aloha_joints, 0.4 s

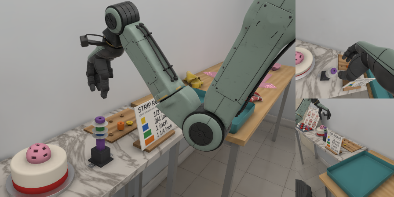R joints -25 13 126 -19 -105 21, 549 165 270, 0 0 -100, 99 -11 0, 50, tips 19 22 149, 31 90 150, 8 91 150, -13 49 79. Torso joints 742. Base. Camera -165 511 552, 74 -56 -36, -59 -81 5
[-0.434, 0.221, 2.204, -0.332, -1.839, 0.360, 0.43, 0.019, 0.022, 0.149, 0.031, 0.090, 0.150, 0.008, 0.091, 0.150, -0.013, 0.049, 0.079, 0.742, 0.000, 0.000, 0.000]

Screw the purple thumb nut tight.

[-0.364, 0.140, 2.168, -0.160, -1.678, 0.203, 0.34, 0.019, 0.025, 0.149, 0.031, 0.087, 0.150, 0.008, 0.087, 0.150, -0.013, 0.049, 0.080, 0.742, 0.000, 0.000, 0.000]
